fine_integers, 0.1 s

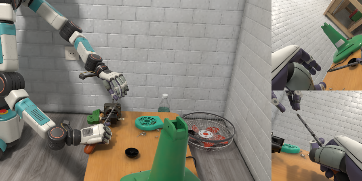R 562 -487 285, 72 28 -64, 70 -24 68, 0, tips 44 81 74, 19 32 74, 6 28 74, -9 26 68, -21 28 64. L 607 -373 416, 35 -49 -80, -35 72 -60, 27, tips 15 -27 121, 21 -69 123, 4 -69 123, -12 -70 119, -28 -72 108. Camera 435 -1469 951, 20 89 -41, 98 -20 4
56151,-48658,28521,19538,17249,11573,0,4363,8069,7399,1920,3159,7380,564,2840,7449,-873,2558,6849,-2066,2782,6386,60709,-37305,41619,-6654,26952,-8701,2688,1464,-2683,12141,2102,-6875,12290,379,-6868,12262,-1201,-6998,11935,-2760,-7165,10755

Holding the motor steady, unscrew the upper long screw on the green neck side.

56148,-48655,28541,19535,17252,11586,0,4377,8149,7374,1916,3145,7423,564,2848,7481,-878,2582,6870,-2061,2788,6388,60251,-38782,41190,-5565,26608,-8915,2778,1452,-2614,12157,2100,-6922,12296,382,-6903,12272,-1204,-6992,11937,-2762,-7193,10777
